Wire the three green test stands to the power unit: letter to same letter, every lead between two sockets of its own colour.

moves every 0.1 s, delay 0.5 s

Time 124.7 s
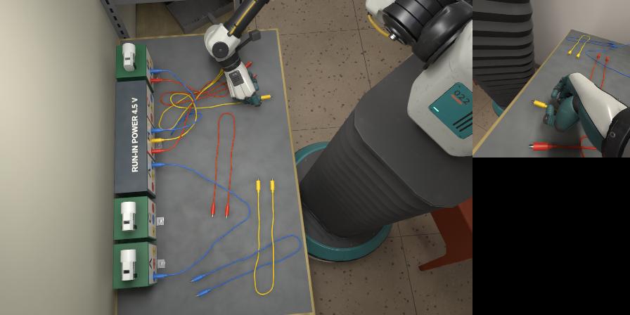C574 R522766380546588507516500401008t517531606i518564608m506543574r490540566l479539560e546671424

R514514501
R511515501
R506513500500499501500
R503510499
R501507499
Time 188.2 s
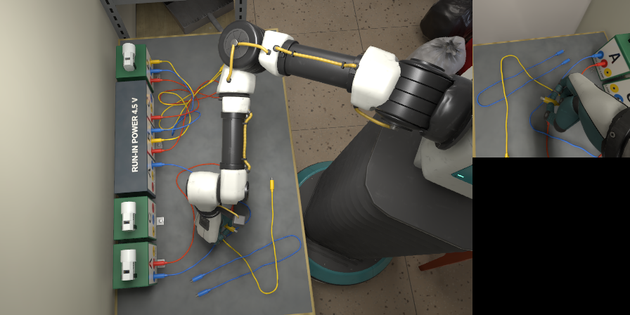C574 R498755276548587511445540426000t518536606i519556607m507545563r490542556l478542551e511668359

R489499496501521501500
R489499496501520501500
R489499496502520501500
R489498495502521500500
R489497495501521500500
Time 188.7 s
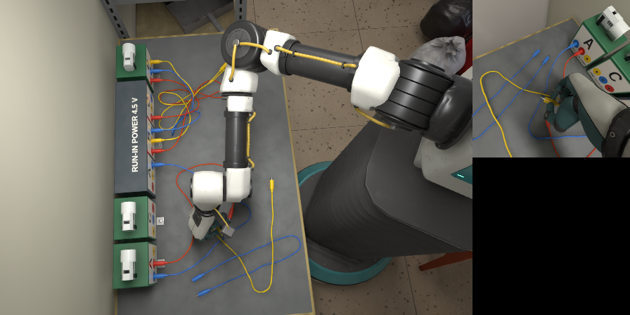C574 R492754274547588498424540449000t518536606i519556607m507545563r490542556l478542551e513671359

R489497495501521500500
R488497496501521500500
R488498496501521501500
R489499496501520501500
R490500496500520501500
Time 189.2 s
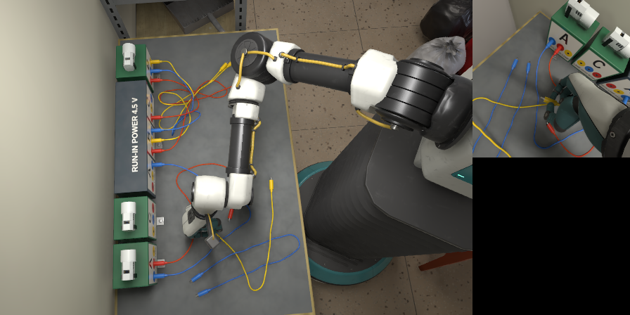C574 R486754272543589484411540481000t518536606i519556607m507545563r490542556l478542551e518681358

R490500496500521501500
R490500496500521501500
R490499496501521501500
R490499496501521502500
R491499496500521502500
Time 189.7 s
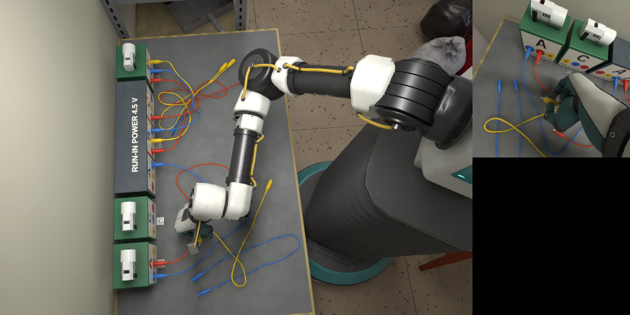C574 R479754269534589469410540517000t518536606i519556607m507545563r490542556l478542551e523693352

R491499496500521502500
R491499497500520502500
R491499497500520502500
R491499497500521502500
R492498496500521502500
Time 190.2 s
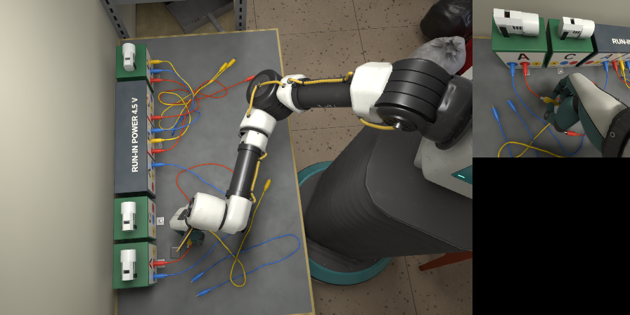C574 R473754268519590460421538549000t518536606i519556607m507545563r490542556l478542551e528702343

R492498495500521501500
R492499495500521501500
R492500495500521501500
R492502494501520501500
R492504493501520501500
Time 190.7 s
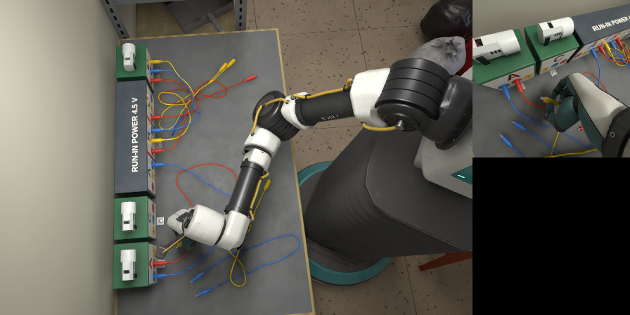C574 R467754266501590456443536573000t518536606i519556607m507545563r490542556l478542551e531708332

R493507492501520500500
R492508493501519500500
R491513494501515500500
R490517496501511500500
R492518498500506500500
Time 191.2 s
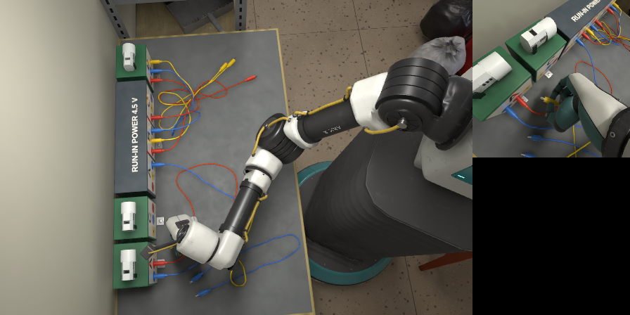C574 R462755264484590459472536589000t518536606i519556607m507545563r490542556l478542551e532711318

R494513500t501514491i502488493r500501500
R498507501t501513492
Rt501511493i501490495
hold
hold
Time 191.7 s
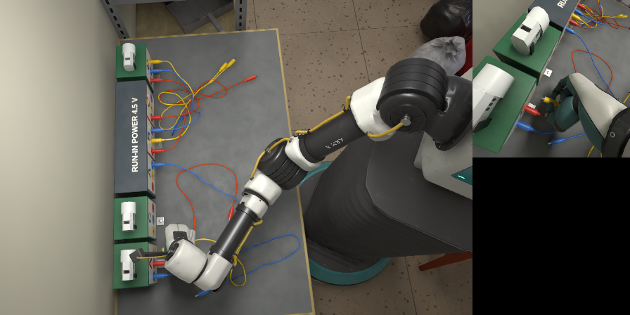C574 R457762261474591466496534594000t518536606i519556607m507545563r490542556l478542551e532709305

hold
hold
R501497500
hold
hold
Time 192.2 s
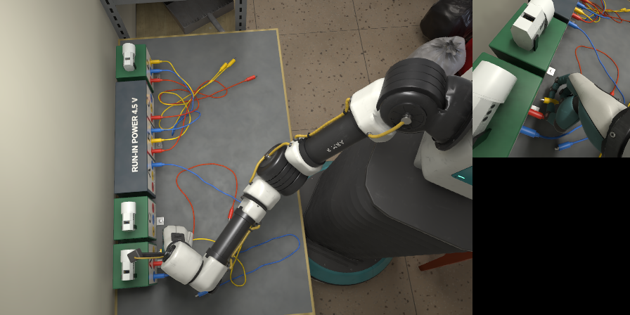C574 R455766261474590466497534594000t518536606i522556607m507545563r490543556l478542551e532709304

hold
hold
hold
R498501501499505501500t503512493
R496503502498509501500
R495502501498508501500
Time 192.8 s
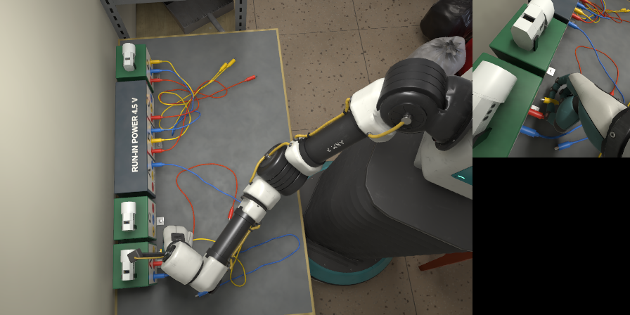C574 R455765261474590466497534594000t518536606i522556607m507545563r490543556l478542551e532709304

R496499500
R496498500
R496498500
R496496499
R496494497t504514491i499488493
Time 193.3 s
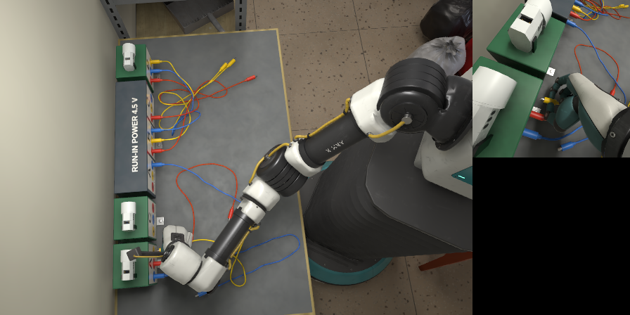C574 R454767261471590467504536593000t518536606i522556607m507545563r490543556l478542551e531708302

Rt505517489i500485491
Rt505519487i501483489
Rt504522485i503482488
Rt504524483i504481487
Rt505525482i505480486
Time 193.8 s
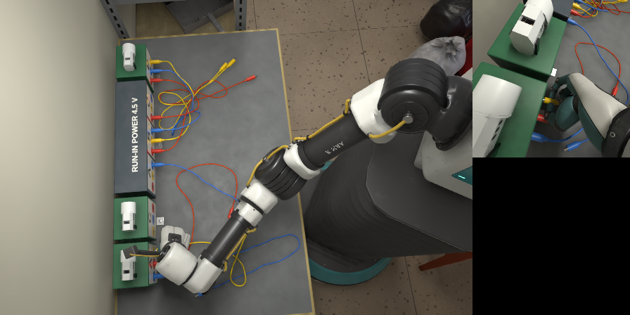C574 R452767261470589467505536593000t518536606i522556607m507545563r490543556l478542551e530707300

R498497502
R496495502
R493494501
R492494500
R491495499
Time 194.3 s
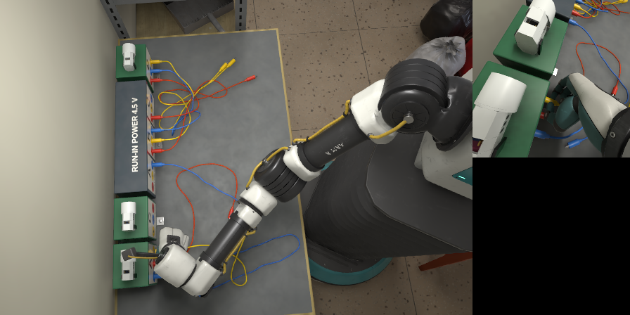C574 R452766260470589466505537593000t519536606i519556607m507545563r490543556l478542551e530707300

R490494499
R489494498
R488493497
R488493496t503522484i505478483
R488493496
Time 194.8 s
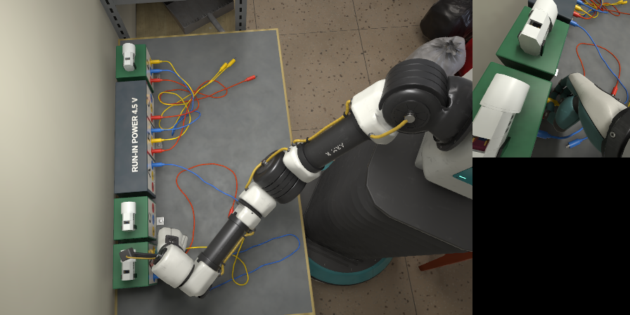C574 R451765260471590467505536593000t518537606i519556607m507545563r490543556l478542551e529706299

R493494498
R501496501
R505497502
R505497502
hold
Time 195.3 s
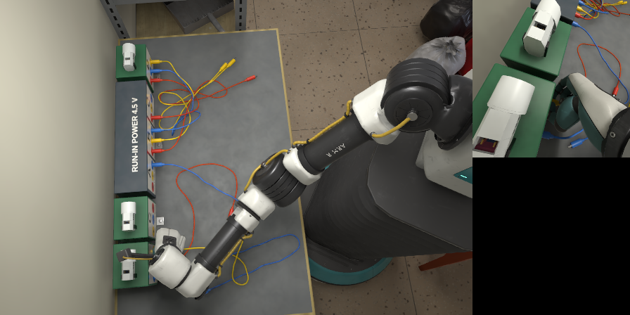C574 R449765260471590467506536593000t515538605i518558608m507545563r490543556l478542551e528704296

R503497501t504519487i504480486r500500499l500501499
Rt504518488i504481487
Rt503515491i503484490
Rt501506497i501494497l500499501
R504498501t500499500i500501500r500500501
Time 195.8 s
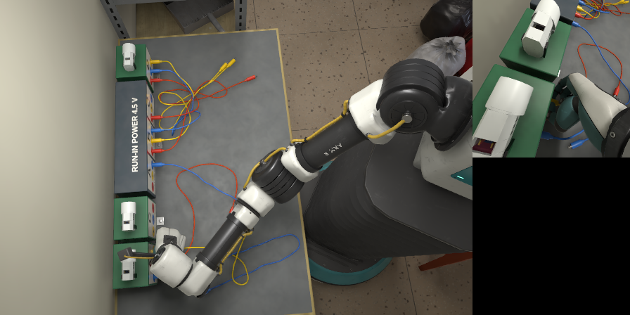C574 R450765260470589467505536593000t516537605i519557608m507545563r490543556l478542551e529706299

Rt500497500i500503500
R505498500t500496499i500505499
R504496500t500494501i499506500m500499505r500500503l501498502
R505494502t501496500i499504500m500499506r500499504l501499503
R508488504i499501500m500500506r500498507l501499506
R513483506500499500500t501500500m499500506
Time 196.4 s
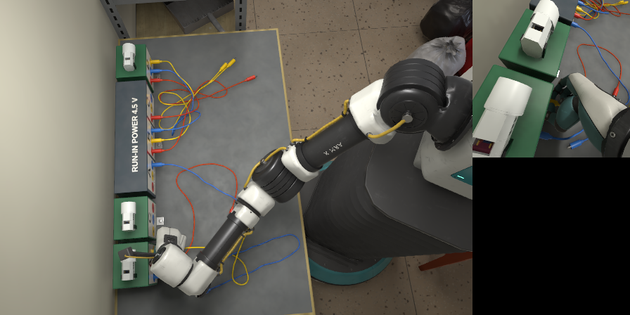C574 R450765260470589467505536593002t516535606i519559608m507545563r490543556l477541551e529706299

R520477507500497500500m499500505r500500503
R526476509499494499500m500499504r500500502l500500502
R523481507499489498500m500500502
R516490504498483497500
R511496502498480497500r500499501
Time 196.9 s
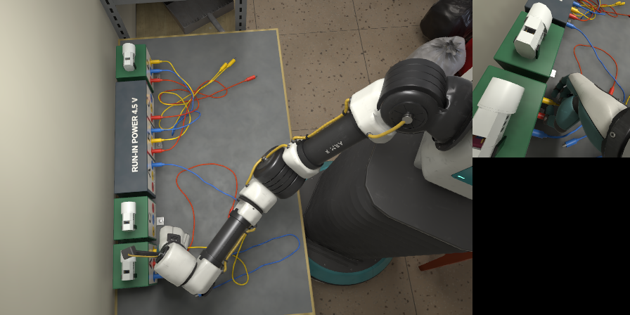C574 R453762261470589466504536593009t517530606i518564608m507544570r490541563l478540557e530708304

R509497501498479497500l501499501
R509498501499479497500
R510498502499479497500
R511498503498479496500
R512497503498479496500
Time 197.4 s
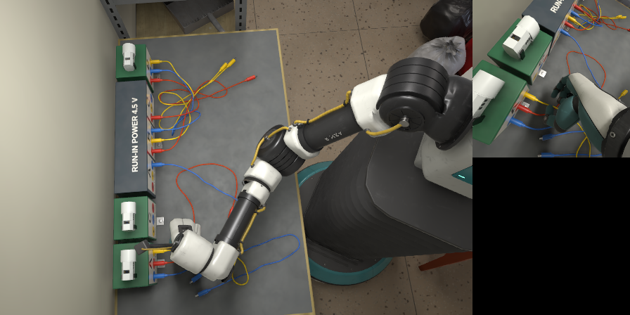C574 R463755264481589459486539591008t517530606i518564608m506544574r490541565l478540559e531710318

R512498503499479496500
R511498503499479497500
R510498503499480497500
R510498504499480497500
R510498505500479496500
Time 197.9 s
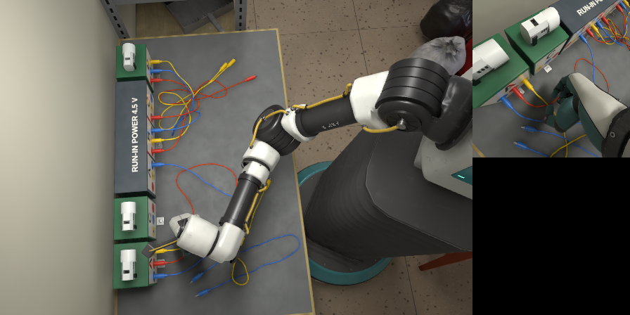C574 R468754265502589454457543579008t517530606i518564608m506544574r490540566l479539560e529707330

R509498505500479497500
R509497505500479497500
R510497505500479497500
R511497506500479497500
R511497506499479497500
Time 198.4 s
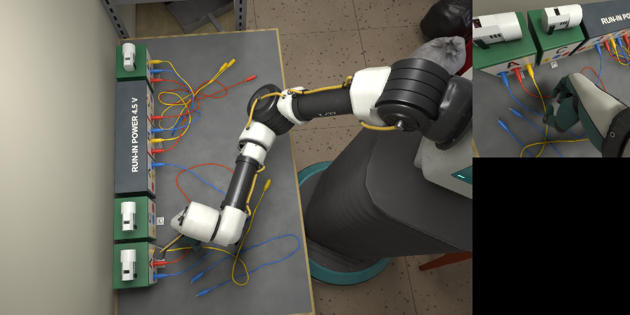C574 R474754267524587457434547559008t517530606i518564608m506544574r490540566l479539560e526702341

R511496505499479498500
R512497505500479498500
R513497505500479498500
R513498506500479498500
R513498506499480498500
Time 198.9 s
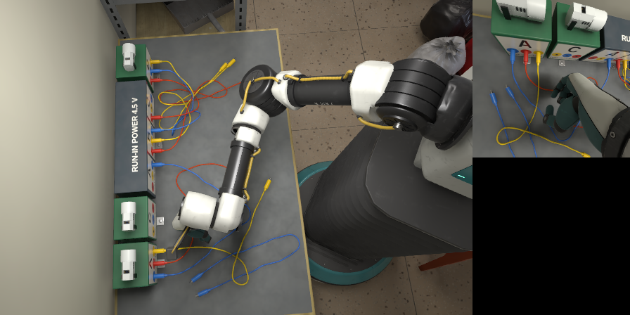C574 R480754270542585469420551532008t517530606i518564608m506544574r490540566l479539560e521693349

R513499506499480497500
R513499506499479497500
R514499506499479498500
R513499505498479498500
R512499505498480498500
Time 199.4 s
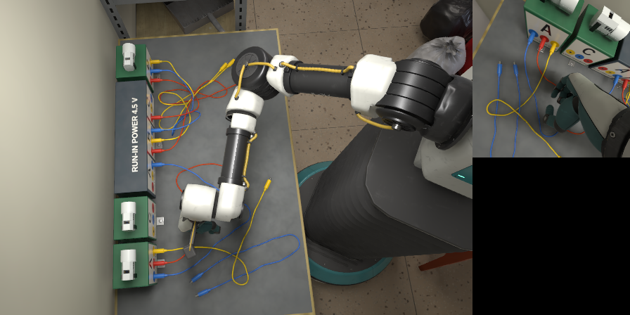C574 R486753274553584486416553501008t517530606i518564608m506544574r490540566l479539560e517684354

R511499505497480497500
R512500505497479497500
R512500505497479497500
R512500506497479497500
R513500508498480497500
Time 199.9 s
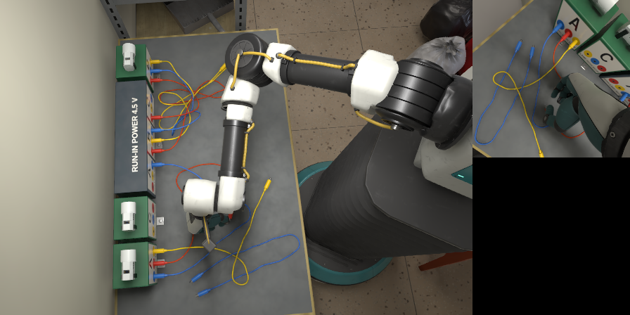C574 R492753277558581504423556470008t517530606i518564608m506544574r490540566l479539560e514676356

R514500508498480497500
R514500508498480497500
R514500507497479497500
R514500507497479497500
R513500507497479497500
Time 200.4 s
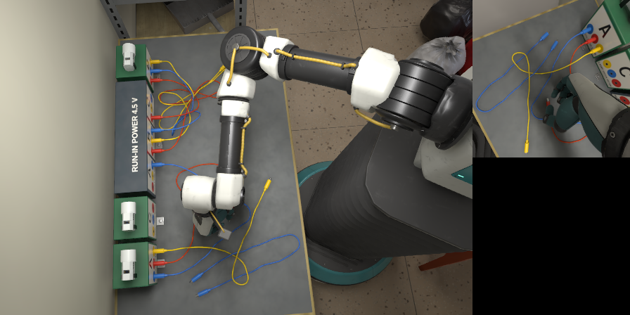C574 R498753281558579519440557444008t517530606i518564608m506544574r490540566l479539560e512672357

R513501507497479498500
R513502507496480498500
R512503508495480497500
R511504508494480497500
R511505508493480496500
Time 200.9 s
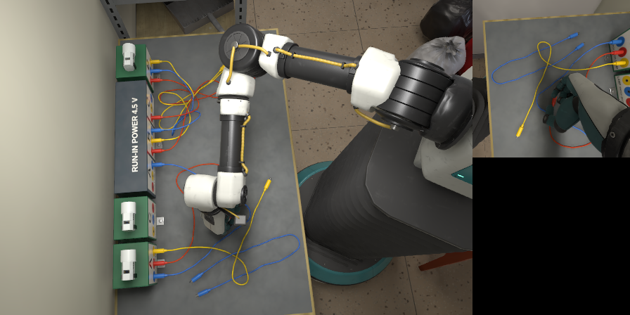C574 R504754286552578535466557425008t517530606i518564608m506544574r490540566l479539560e511670357

R511505508493481496500
R510506508493481496500
R509506508493481496500
R509506508492481495500
R510506508492481495500
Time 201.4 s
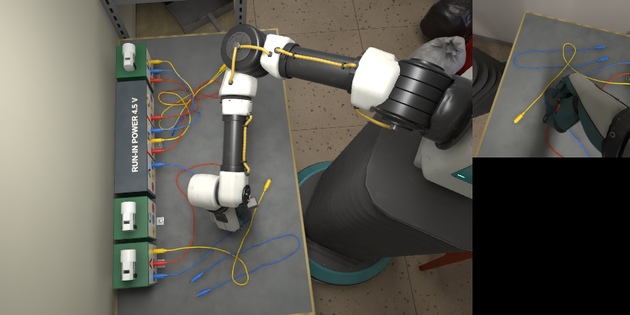C574 R510757290540580546501549413008t517530606i518564608m506544574r490540566l479539560e513672358

R510506508492481495500
R510505508492481494500
R510504508492482494500
R510503508493482494500
R511503508493481494500
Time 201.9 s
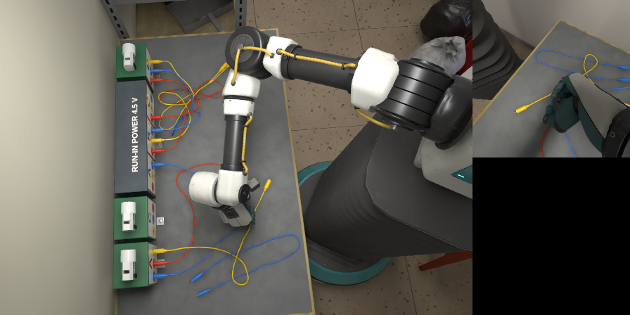C574 R514761295531583546533536413008t517530606i518564608m506544574r490540566l479539560e515676359

R510503507493481493500
R510503507493481493500
R510502507494482493500
R509502507495483493500
R508502505496485493500
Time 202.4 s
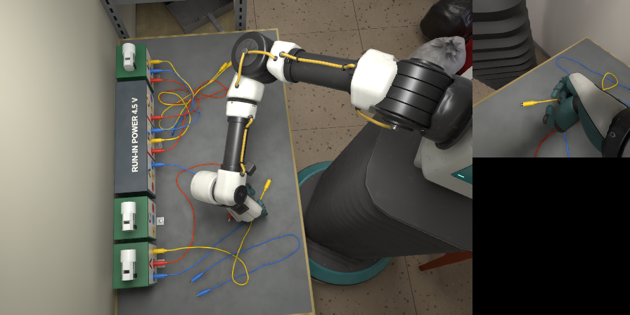C574 R519763299525586544563520425008t517530606i518564608m506544574r490540566l479539560e519682359

R507502504497488494500
R505501503498491496500
R503500502499494498500
hold
R501498499
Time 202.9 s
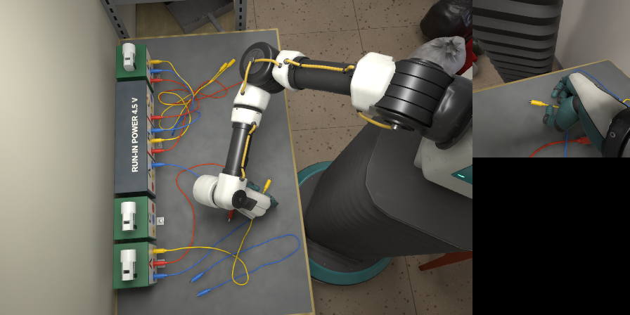C574 R523765302522588542583506444008t517530606i518564608m506544574r490540566l479539560e522688357

hold
hold
hold
hold
R500499499
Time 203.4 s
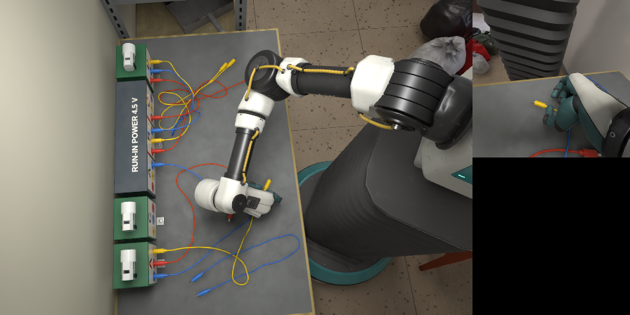C574 R524766304522588542589500454008t517530606i518564608m506544574r490540566l479539560e525693355

hold
hold
R501499499
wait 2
R503503504
R506508508
R508513512
R507515511
R505515508
R503513504
R502510502
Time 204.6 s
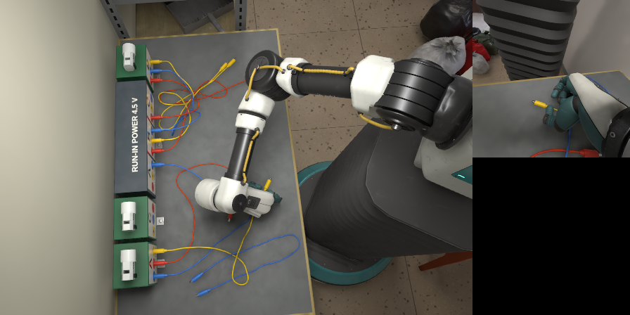C574 R525767304522588542589500454008t517530606i518564608m506544574r490540566l479539560e526693355

R501507500
hold
hold
R501501500i500500501
Rt499500501
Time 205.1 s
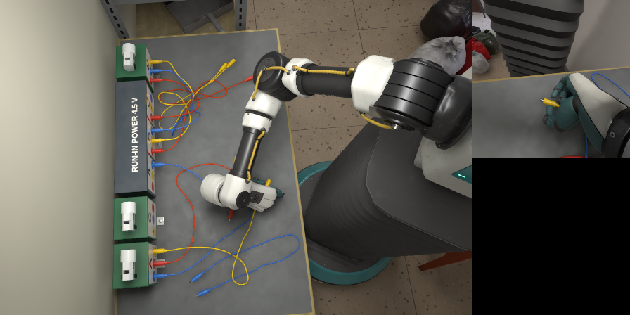C574 R527775309522588542589500454008t517530606i518564608m506544574r490540566l479539560e531698356

hold
Rt499505501i500496501
hold
Ri500495500
Rt499502500i500495500
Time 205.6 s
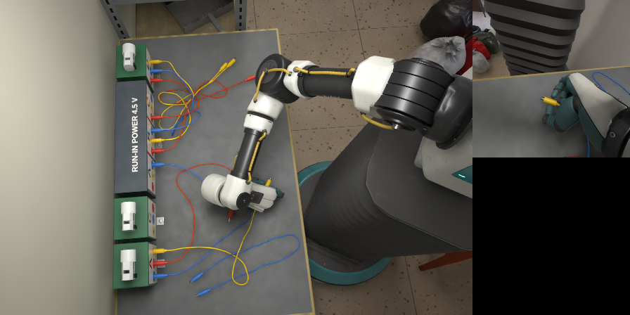C574 R527776309522588542589500454008t518530606i518563607m506544574r490540566l479539560e531698356

Ri501495500
Rt500502498i501496498
Rt501513492i503487492m500500498r500501498l500501498
Rt502522485i504479485m500500497r500500497l501500497
R500495500t502524484i505478484m500500497r500500497l501500497
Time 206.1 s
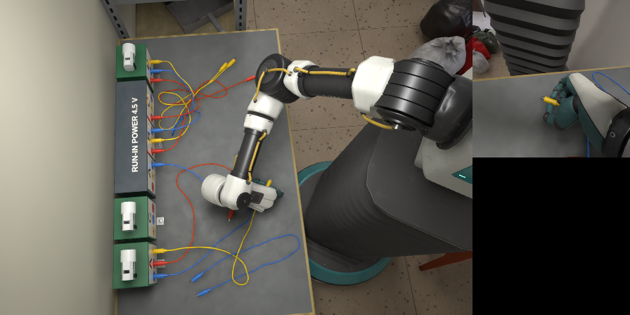C574 R527775309522588542589500454002t519534606i518559608m506544574r490540566l479539560e531698356

R500486500m500500497r500500497l501500497
R500477498501502501500t503522486i505479485m500500497r500500497
R499473495501505502500t502518489i504482488m500500497r500500497l500500498
R498477492502510503500t501514492i503486492m500500497r500500497l500500498
R495485489502515505500t501510494i502489494m500500497l500500498
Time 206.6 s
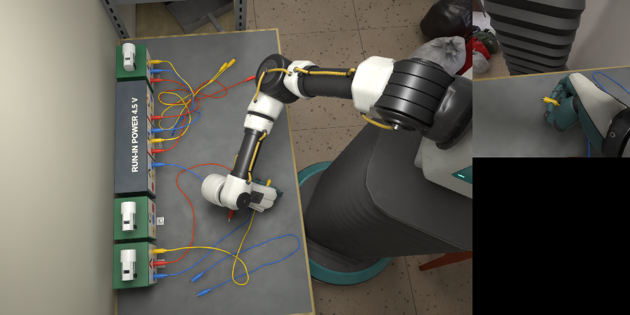C574 R527775309522588542589500454000t518536605i519556607m506544571r490540563l479539557e531698356

R494493487503519506500m500500497r500501497l500501498
R493496486504520506500m500500497l500501498
R494496486504520506500
R493496486504520506500m500501498r500501499l500501499
R493496486505520505500
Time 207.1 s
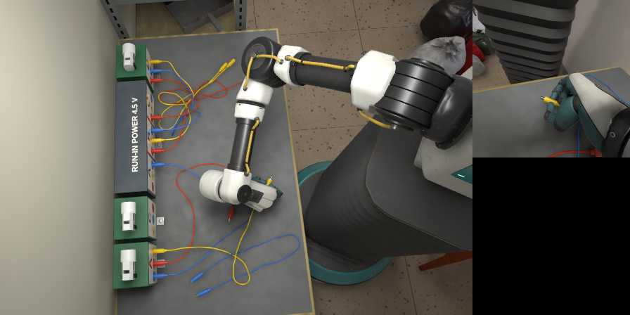C574 R526766307523588541584504446000t518536605i519556607m506544567r490540559l479539554e523687360

R493496487505520505500
R493495488505520505500r499502499l500501500
R492495488506520505500
R492496488506520504500
R492496487506520504500
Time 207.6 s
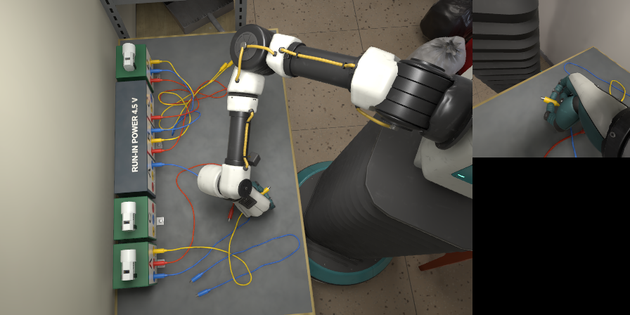C574 R523764301527588539560516422000t518536605i519556607m506544563r490541557l478541551e517676362

R491495488506520504500
R491494487506520503500
R492494487507520502500
R492494486507520502500
R492493487507520502500
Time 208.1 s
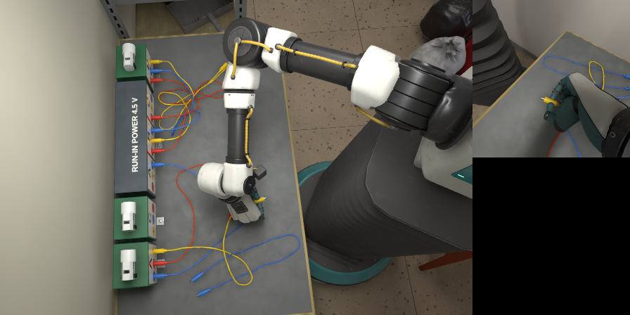C574 R518762294535586537525529408000t518536605i519556607m506545562r490543556l478542551e513668361

R491492487507520502500
R491491488507520502500
R491490488507520501500
R491489489507520501500
R491490489507520500500
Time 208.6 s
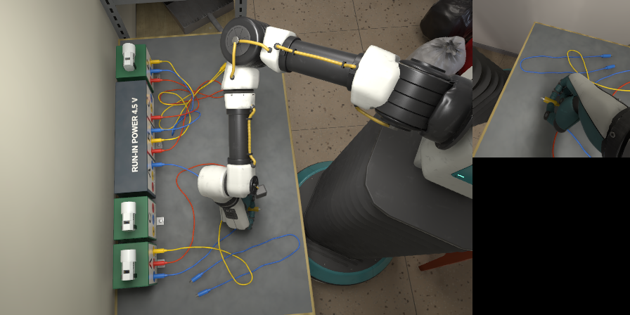C574 R514760288544584533492540409000t518536605i519556607m506545562r490543556l478542551e512668360

R490491490506520500500
R489494492505521501500
R487496495505521501500
R487498496504521501500
R487499497504521502500
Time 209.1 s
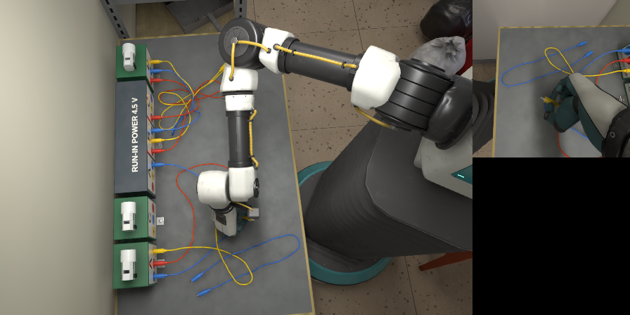C574 R509755282553581526462550422000t518536605i519556607m506545562r490543556l478542551e511667359

R487499498504521503500
R487499498504520503500
R487498499503520504500
R487498499503520505500
R487498501503520506500
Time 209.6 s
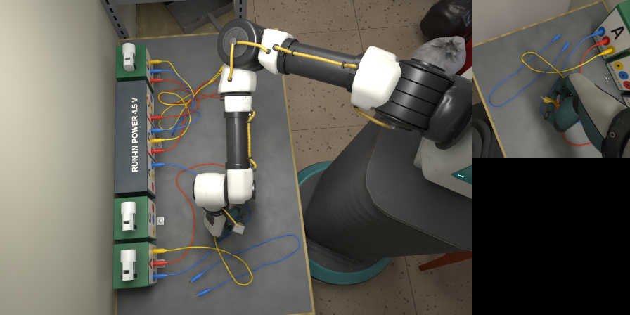C574 R503754279559580512437555445000t518536605i519556607m506545562r490543556l478542551e511667358

R488498502502521506500
R488499503501520506500
R488499503500520507500
R488499504500520507500
R489499506500520508500
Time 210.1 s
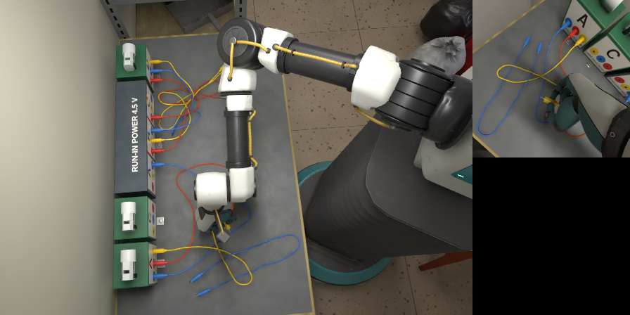C574 R496754279554584496418552474000t518536605i519556607m506545562r490543556l478542551e511667359

R489499507500520508500
R490499508501519509500
R490499509501519510500
R490499510501519510500t501512494i503488493
R489499511501518510500t501515492i503486491
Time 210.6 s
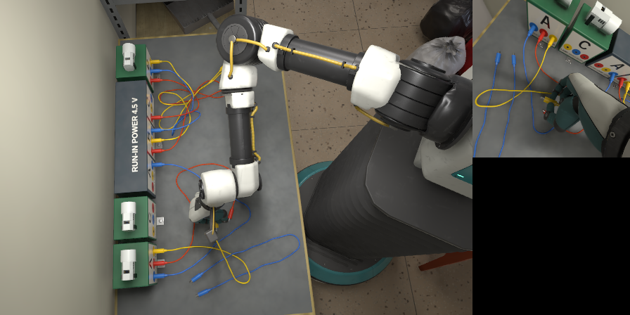C574 R489754280540590480409542505000t518536605i519556607m506545562r490543556l478542551e511664360

R488499512502518511500
R489499513502518511500t501511494i502489493l500500499
R489498513503518511500t502514493i503487492
R488498514503519511500
R488499514504519510500t503514492
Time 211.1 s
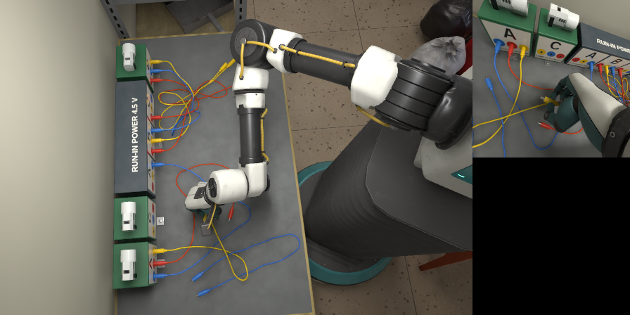C574 R482754285517595472410527535000t518536606i519556607m506545562r490543556l478542551e519677364

R487499515504518509500
R486499515505518509500t502513493i503488493
R485498515506519509500t501512493
R485499515506519509500
R484499515506519508500t501511494i502489494
